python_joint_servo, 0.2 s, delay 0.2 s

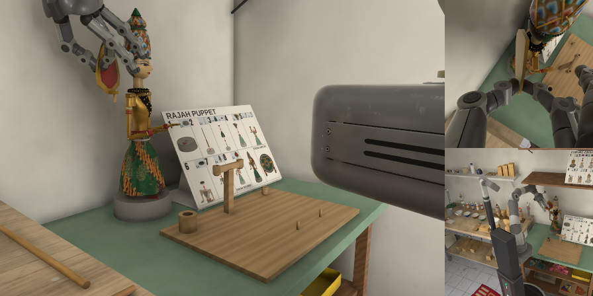R joints -52 49 -46 67 -18 74 132, 750 198 394, 34 -40 -85, -69 -72 7, 0, tips 0 -10 175, 30 95 176, 0 11 177, -30 94 177. Torso joints 825. Base. Camera -54 386 347, 83 -53 -19, -54 -84 0
arm.servo_j([-0.908, 0.848, -0.801, 1.172, -0.310, 1.292, 2.300])
arm.gripper.move(0.000)
arm.move_thumb(0.000, -0.010, 0.175)
arm.move_index(0.030, 0.095, 0.176)
arm.move_middle(0.000, 0.011, 0.177)
arm.move_ring(-0.030, 0.094, 0.177)
torso.move(0.825)
base.move(0.000, 0.000, 0.000)

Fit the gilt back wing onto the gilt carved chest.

arm.servo_j([-0.870, 0.872, -0.786, 1.130, -0.290, 1.267, 2.285])
arm.move_thumb(0.000, 0.009, 0.165)
arm.move_index(0.030, 0.096, 0.176)
arm.move_middle(0.000, -0.018, 0.161)
arm.move_ring(-0.030, 0.095, 0.176)
